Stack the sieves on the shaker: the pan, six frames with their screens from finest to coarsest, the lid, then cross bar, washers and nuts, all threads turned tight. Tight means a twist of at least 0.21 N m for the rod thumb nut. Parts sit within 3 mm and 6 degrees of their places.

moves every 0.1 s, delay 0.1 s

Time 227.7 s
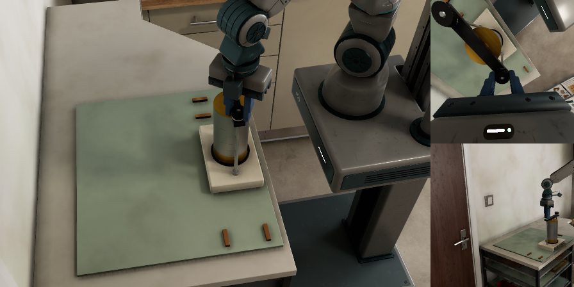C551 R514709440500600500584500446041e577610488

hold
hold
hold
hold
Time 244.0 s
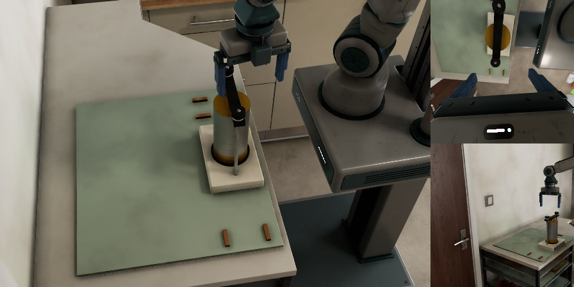C551 R519688441500600500593500536110e599612476

hold
hold
hold
hold
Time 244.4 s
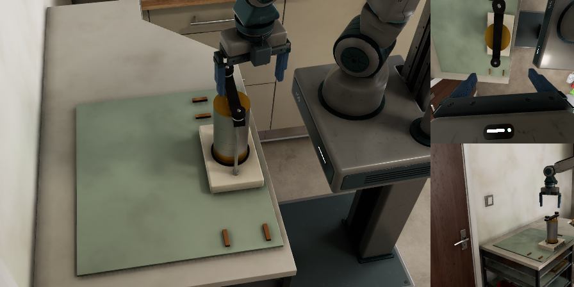C551 R519688441500600500593500536110e599612476

hold
hold
hold
hold
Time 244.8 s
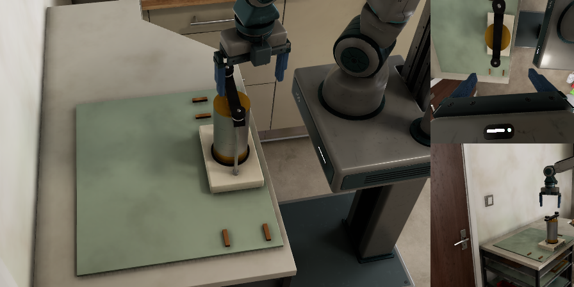C551 R519688441500600500593500536110e599612476

done
